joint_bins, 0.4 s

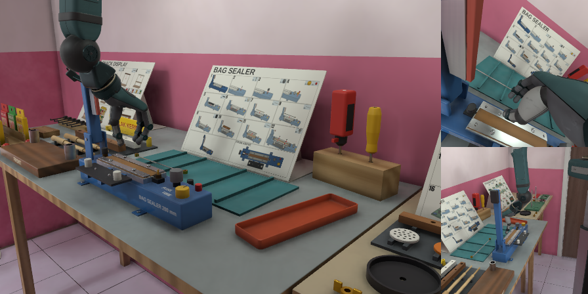R joints 43 74 113 -44 16, 403 -290 917, 13 10 -99, 57 -82 -1, 25, tips 15 26 124, 24 67 125, 6 67 125. Torso joints 936. Base. Camera -499 -459 1138, 96 -5 -26, -6 -100 -1

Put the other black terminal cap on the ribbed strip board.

101 134 131 120 141 67 128 128 128 128 128 128 128 128 128 128 128 128 128
